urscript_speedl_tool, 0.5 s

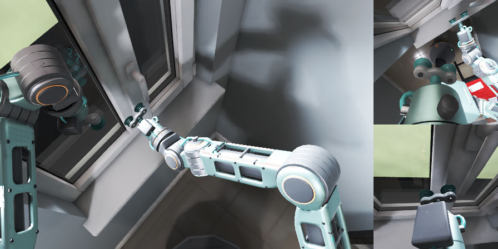R -160 795 344, -73 12 68, 62 -33 71, 40. L -211 567 224, 0 100 0, 100 0 9, 40. Camera 2071, -1 93 36, 100 1 0

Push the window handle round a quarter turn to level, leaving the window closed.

speedl(in_tool([-0.023, 0.041, 0.036, 0.00, 0.00, 0.00]), a=5) # right
rq_move(0) # right
speedl(in_tool([0.000, 0.000, 0.000, 0.00, 0.00, 0.00]), a=5) # left
rq_move(0) # left
